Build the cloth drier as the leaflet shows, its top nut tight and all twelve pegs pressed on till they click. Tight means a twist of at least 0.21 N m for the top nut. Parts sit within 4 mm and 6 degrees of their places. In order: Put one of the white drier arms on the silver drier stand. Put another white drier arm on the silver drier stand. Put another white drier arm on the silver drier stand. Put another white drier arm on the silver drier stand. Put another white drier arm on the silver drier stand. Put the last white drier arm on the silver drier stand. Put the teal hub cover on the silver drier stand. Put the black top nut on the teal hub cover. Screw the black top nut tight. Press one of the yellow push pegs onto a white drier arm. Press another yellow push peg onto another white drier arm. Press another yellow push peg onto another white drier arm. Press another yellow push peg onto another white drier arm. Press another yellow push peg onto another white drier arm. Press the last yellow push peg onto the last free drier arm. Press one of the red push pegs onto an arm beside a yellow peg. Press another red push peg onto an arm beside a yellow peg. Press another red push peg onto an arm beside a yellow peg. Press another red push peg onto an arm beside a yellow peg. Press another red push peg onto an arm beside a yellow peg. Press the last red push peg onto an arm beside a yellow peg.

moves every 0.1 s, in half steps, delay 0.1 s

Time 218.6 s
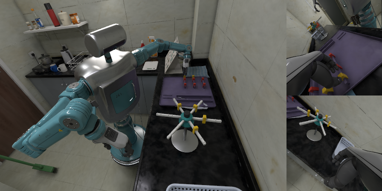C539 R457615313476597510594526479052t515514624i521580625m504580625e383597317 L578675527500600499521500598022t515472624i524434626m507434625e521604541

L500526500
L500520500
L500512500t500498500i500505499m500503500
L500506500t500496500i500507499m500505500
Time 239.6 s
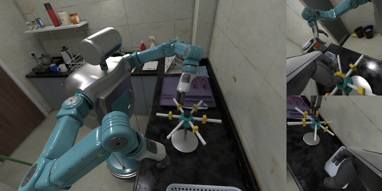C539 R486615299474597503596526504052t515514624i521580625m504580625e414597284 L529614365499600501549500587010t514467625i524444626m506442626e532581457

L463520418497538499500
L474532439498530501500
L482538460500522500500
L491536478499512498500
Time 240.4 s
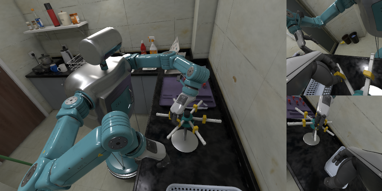C539 R486615299474597503597526504052t515514624i521580625m504580625e413597284 L520624347500600500573500568010t514467625i524444626m506442626e524588429

Lt502491498
Lt502489497i498506497m500505497
L499502498499494507500t503484495i498509496m500508496
L497506499496490512500t503482494i498510496m500509496
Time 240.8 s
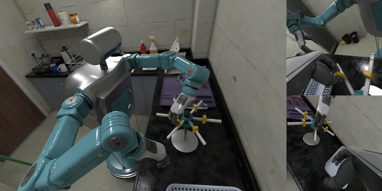C539 R486615299474597503597526504052t515514624i521580625m504580625e413596284 L520624347498600500572502570009t515467625i524444626m507442625e525588429

L498508501497492508500
L500508500m499508497
L499512498
L499518498
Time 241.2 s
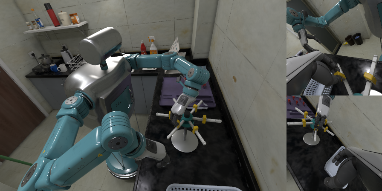C539 R486615299474597503597526504052t515514624i521580625m504580625e413596284 L520626347495600498569505572009t515467625i524444626m507443626e526590431

L500522500
L501522502
L501520502
L500518500
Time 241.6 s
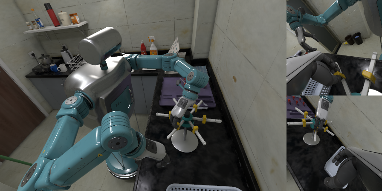C539 R486615299474597503597526504052t515514624i521580625m504580625e413596284 L520630347495600498569505572009t515467624i524444626m507443626e526593431

L500516500
L500518500
L502518499
L502516499
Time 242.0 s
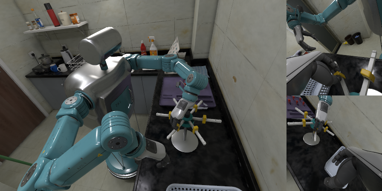C539 R486615299474597503597526504052t515514624i521580625m504580625e413596284 L520632347495600498569505572009t515467624i524444626m507443626e526594431

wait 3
L501506502t501491497i499505498m500504498
L501500502t499500500i500501500m500501500
L502498499t500501500i500499500m500499500
L502496499t500501500i500498500m500498500
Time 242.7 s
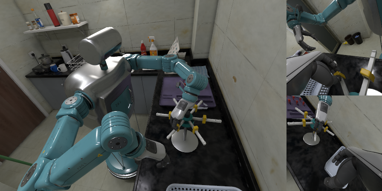C539 R486615299474597503597526504052t515514624i521580625m504580625e413597284 L520632347495600498569505572011t515468625i525443626m507442626e526594431

L500494500t500502500i500498500m500498500
L500490500t500502500i500497500m500497500
L500482500t500506500i499492500m500493500
L500476500t500504500
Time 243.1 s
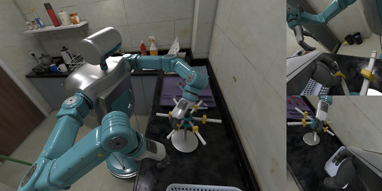C539 R486615299474597503597526504052t515514624i521580625m504580625e413596284 L520631347495600498569505572016t515470625i525440626m507439626e526593431

L500474500t500501500
L502470506i500499500m500499500
L509460529500498500500e511474528
L519452557500496500500e523470558
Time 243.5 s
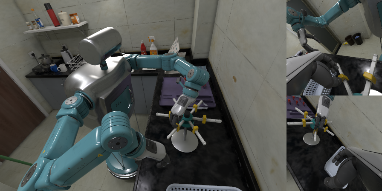C539 R486615299474597503597526504052t515514624i521580625m504580625e413596284 L520626347495600498569505572024t515473625i524434626m507434626e526591431

L532464591500494500500e534482590
L539484614500492500500e536498613
L544498625502490499500e528506624
L544500627503490501500e517508623
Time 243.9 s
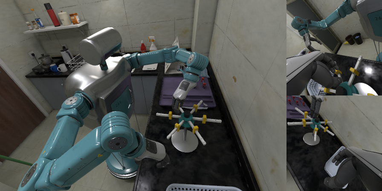C539 R486615299474597503597526504052t515514624i521580625m504580625e413597284 L526618365496600497566505575023t515472625i524435626m507434626e532587450

L542502627503490501500e506510618
L544502627502490499500e496510614
L544500627502490499500e486512611
L544500627503490501500e479512603
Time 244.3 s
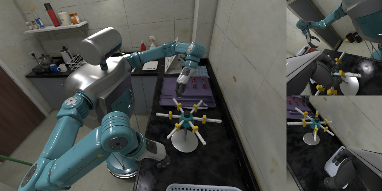C539 R486615299474597503597526504052t515514624i521580625m504580625e413597284 L536618392497600498559504580023t515472625i524435626m507434626e534589476

L544502625503490501500e473510595
L544500625502488499500e466508591
L544500625502488499500e464510581
L544502625502490499500e464510571
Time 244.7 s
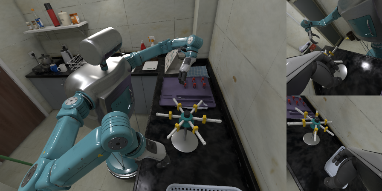C539 R486615299474597503597526504052t515514624i521580625m504580625e413597284 L546618423498600498551503586023t515472625i524435626m507434626e526592502

L545504624502490499500e463508562
L545506624502488499500e465506553
L542518626502488499500e464508549
L542532621504488499500
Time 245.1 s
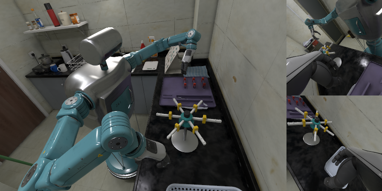C539 R486615299474597503597526504052t515514624i521580625m504580625e413597284 L554619447498600498545503589023t515472625i524435626m507434626e520593512

L542548615504490499500
L539564609502490499500
L536580600502488499500
L531590589504488499500
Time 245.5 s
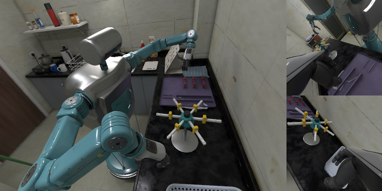C539 R486615299474597503597526504052t515514624i521580625m504580625e413597284 L563629472499600498538502593023t515472625i524435626m507434626e513597520

L525600574504490499500
L521604563502492499500
L516600545501492497500
L512592530501492497500
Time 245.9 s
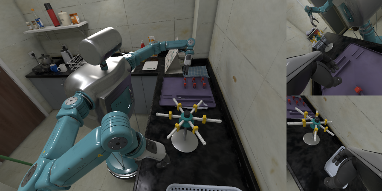C539 R486615299474597503597526504052t515514624i521580625m504580625e413597284 L569650489499600499530501595023t515472625i524435626m507434626e511601522

L506580519502494499500
L504566509502496499500
L501550504e506506493
L501536502
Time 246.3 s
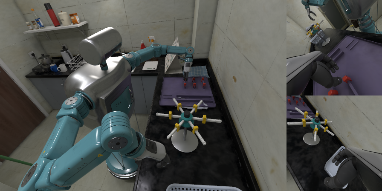C539 R486615299474597503597526504052t515514624i521580625m504580625e413597284 L570668494499600500526500597023t515472625i524435626m507434626e512606520

L501518502
hold
L500500500
hold
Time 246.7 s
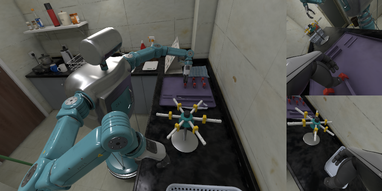C539 R486615299474597503597526504052t515514624i521580625m504580625e414597284 L571673494500600500526500597023t515472625i524435626m507434626e513606519

L500502500
L500514500497500499500
L500524500
L498528501
L499528498
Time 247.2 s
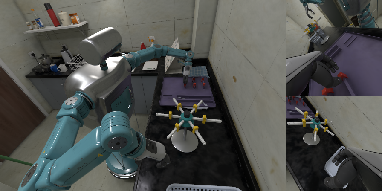C539 R486615299474597503597526504052t515514624i521580625m504580625e414597284 L571675494500600499526501597023t515472625i524435626m507434626e514607519

L500522500
L500512500
hold
hold
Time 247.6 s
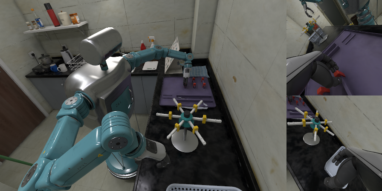C539 R486615299474597503597526504052t515514624i521580625m504580625e414597284 L570680494500600499526501597023t515472625i524435626m507434626e514609518

Lt500496500i500504500m500504500
Lt500494500i500507500m500506500
Lt500494500m500506500
Lt500494499i500507499m499506499
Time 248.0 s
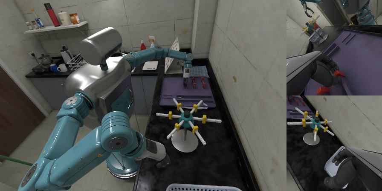C539 R486615299474597503597526504052t515514624i521580625m504580625e414597284 L570680494500600499526501597015t515468625i524439626m507438626e514609518

Lt500494499i500507499m499506499
Lt500497499i500502499m500502499
Lt501493498i499503499m500502499
Lt501491497m500502498
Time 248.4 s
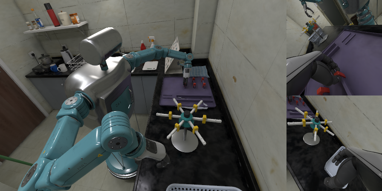C539 R486615299474597503597526504052t515514624i521580625m504580625e414597284 L570680494500600499526501597011t515468625i525442626m506441626e514609518

Li499504499m500504499
Lm500504498
Li499505498
hold
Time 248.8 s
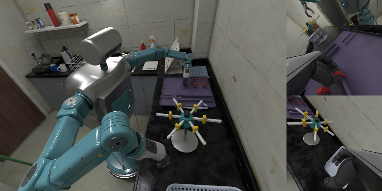C539 R486615299474597503597526504052t515514624i521580625m504580625e414597284 L570680494500600499526501597010t515466624i524442626m507441625e514609518

L500498500
L500490500
L500480500
L500468500
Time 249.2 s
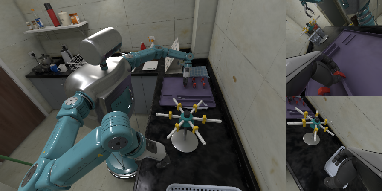C539 R486615299474597503597526504052t515514624i521580625m504580625e414597284 L570679494500600499526501597010t515466624i524442625m507441625e514609518

L500462500
L500474500
L500490500498500501500
hold
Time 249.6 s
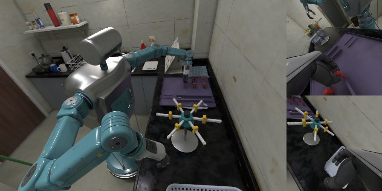C539 R486615299474597503597526504052t515514624i521580625m504580625e413597284 L570673494500600499526501597010t515466624i524442625m507441625e513607520

hold
L499474498500498500500
L499444496500496500500
L494420491500494500500
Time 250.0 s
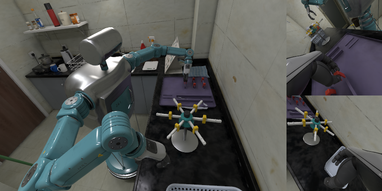C539 R486615299474597503597526504052t515514624i521580625m504580625e414597284 L570669494500600498525502597010t515466624i524442625m507441625e512606520

L493404481500492500500
L487392468500490500500
L480388456500488500500
L473390444501488502500
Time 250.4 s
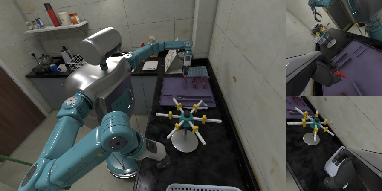C539 R486615299474597503597526504052t515514624i521580625m504580625e414597284 L568647488501600499518501598010t515466624i524442625m507441625e508601525

L471396432501488502500
L466408421500486500500
L461418412498486501500
L457432403499486503500e510486494
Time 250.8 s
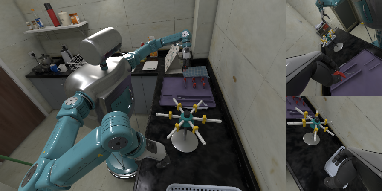C539 R486615299474597503597526504052t515514624i521580625m504580625e414597284 L560624471501600500507500600010t515466624i524442625m507441625e506597526

L456446395499486503500e516484487
L452462390498486501500e521486483
L448476385498486501500e527488476
L449490383499486503500
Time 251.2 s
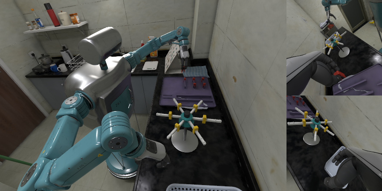C539 R486615299474596503596526504052t515514624i521580625m504580625e413597284 L550615447501600500497500600010t515466624i524442625m507441625e511594522

L449496383498486501500
L449500383498486501500
L449502383498486501500
L450502386500488500500e547476429
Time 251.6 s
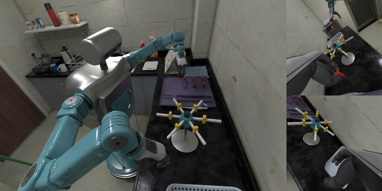C539 R486615299474597503597526504052t515514624i521580625m504580625e413597284 L540614425500600500488500599010t515466624i524442625m507441625e518592514

L453502394500488500500e542470423
L459510409498490501500e534478428
L468522425498492501500
L477534447498494501500
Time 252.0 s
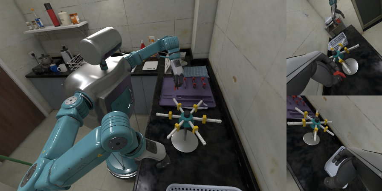C539 R486615299474597503597526504052t515514624i521580625m504580625e413596284 L530616403500600500480500598010t515466624i524442625m507441625e527587498

L486540465498496501500
L492534480
L496526491
L499514498
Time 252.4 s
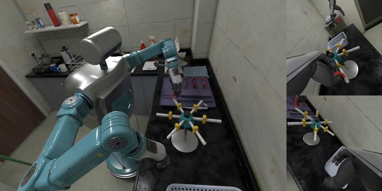C539 R486615299474597503597526504052t515514624i521580625m504580625e413596284 L527623396500600500477500597010t515466624i524442625m507441625e530588491

hold
hold
hold
L500506500501498502500t501488497i498506498m499505498
L500514500499496503500t502483495i498509497m499507497
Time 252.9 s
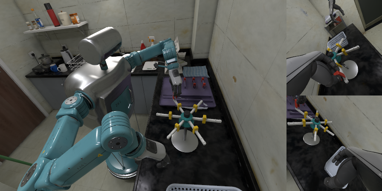C539 R486615299474597503597526504052t515514624i521580625m504580625e413596284 L527625396499600500477500597010t515466624i524442625m507441625e530589491

L500518500
L501520502
L500522500
L500520500
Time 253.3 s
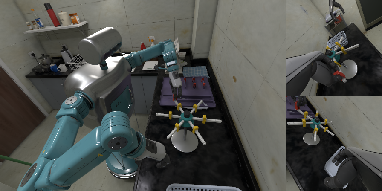C539 R486615299474597503597526504052t515514624i521580625m504580625e413596284 L527628396499600499476501597009t515465624i524442626m506441625e530591492

L502518499
L500520500
L500518500
L501516502
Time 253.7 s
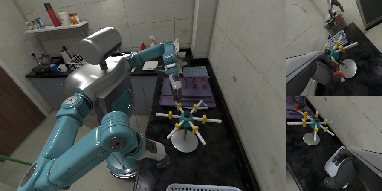C539 R486615299474597503597526504052t515514624i521580625m504580625e413596284 L527632396499600499476501597009t515465624i524442625m506441625e530593492

L501516502
L500514500
L500512500
hold
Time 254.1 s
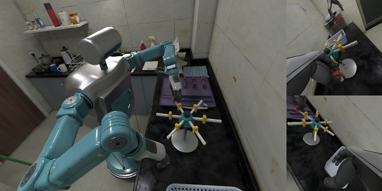C539 R486615299474597503597526504052t515514624i521580625m504580625e413596284 L527633396499600499476501597009t515465624i524442625m506441625e530594492

hold
L501504502t501492498i499505499m500504499
L501500502t500499500i500500501m500501500
L500500500t500501500i500499500m500499500
L500498500t500502500i500498500m500498500
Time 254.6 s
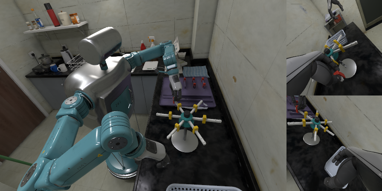C539 R486615299474597503597526504052t515514624i521580625m504580625e413596284 L527633396499600499476501597010t515466625i524442626m507441625e530593492

L500496500i500498499m500498499e499488503
L500490500t500503500i500497500m500497500e499488503
L500482500t500505500i500494500m500495500
L500476500t500504500i500495500
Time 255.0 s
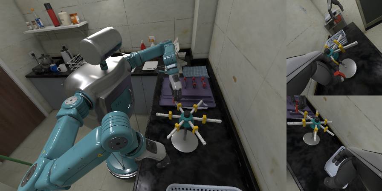C539 R486615299474597503597526504052t515514624i521580625m504580625e413597284 L527632396499600499476500597014t515468625i524439626m507438625e530592492

L500474500
L503470503
L514458525500490500500
L528450549500476500500
